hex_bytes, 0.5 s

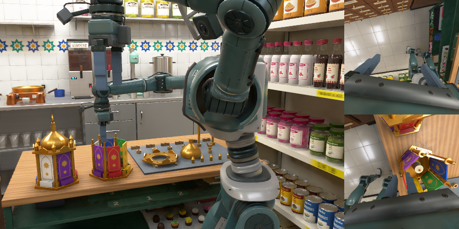R -298 351 1288, 1 100 -1, -33 1 94, 22. L -131 54 654, 0 100 0, 7 0 100, 110. Base. Camera 538, 0 19 98, 100 1 0

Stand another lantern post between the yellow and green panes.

4B899A6D6800800800BA8800800800800800800000800800800
